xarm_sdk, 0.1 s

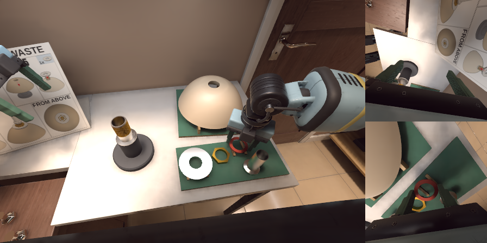R 418 -218 50, 1 0 -100, -51 -86 0, 58. L 521 349 200, 1 -25 -97, 100 7 0, 110. Base. Head -6 52. Camera 186 -8 482, 62 -6 -78, -10 -99 0
right.set_servo_cartesian([418.2, -217.7, 50.0, -179.9, -0.5, -31.0])
right.set_gripper_position(448)
left.set_servo_cartesian([520.7, 349.1, 199.7, -179.8, 14.7, 94.1])
left.set_gripper_position(850)
base.move(0.0, 0.0, 0.0)
head.move(-5.9, 51.6)

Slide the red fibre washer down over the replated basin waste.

right.set_servo_cartesian([420.2, -189.7, 72.0, -180.1, 0.0, -26.0])
right.set_gripper_position(426)
left.set_servo_cartesian([520.6, 349.1, 199.4, -179.8, 14.7, 94.1])
head.move(-6.0, 51.5)
